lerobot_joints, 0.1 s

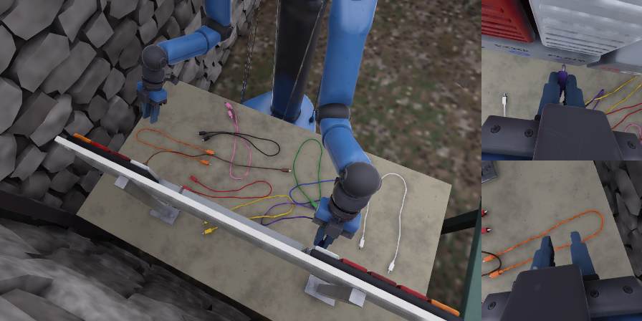R joints 1 0 119 1 -87 -1, 530 -219 155, 53 0 -85, 0 -100 0, 26. L joints 32 27 105 11 -104 -17, 576 477 269, 49 9 -87, 18 -98 0, 11. Torso joints 683. Base. Camera 743 393 1042, -27 -26 -93, -59 81 -5
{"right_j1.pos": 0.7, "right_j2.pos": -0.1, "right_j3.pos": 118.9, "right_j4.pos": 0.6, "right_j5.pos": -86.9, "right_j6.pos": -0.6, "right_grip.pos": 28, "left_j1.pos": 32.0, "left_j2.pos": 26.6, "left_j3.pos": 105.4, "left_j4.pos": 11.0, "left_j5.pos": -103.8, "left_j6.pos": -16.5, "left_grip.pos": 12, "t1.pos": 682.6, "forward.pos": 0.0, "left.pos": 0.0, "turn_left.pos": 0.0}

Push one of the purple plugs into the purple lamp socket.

{"right_j1.pos": 0.7, "right_j2.pos": -0.1, "right_j3.pos": 118.9, "right_j4.pos": 0.6, "right_j5.pos": -86.9, "right_j6.pos": -0.6, "right_grip.pos": 28, "left_j1.pos": 31.8, "left_j2.pos": 27.3, "left_j3.pos": 104.1, "left_j4.pos": 10.9, "left_j5.pos": -103.1, "left_j6.pos": -16.4, "left_grip.pos": 0, "t1.pos": 682.6, "forward.pos": 0.2, "left.pos": 0.0, "turn_left.pos": 0.0}
